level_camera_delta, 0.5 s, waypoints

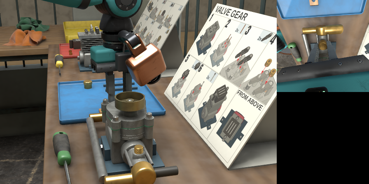R -42 287 735, 0 100 0, 92 0 39, 24. Camera 373, 0 35 94, 100 0 0

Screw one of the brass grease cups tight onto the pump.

R500502500500503500515
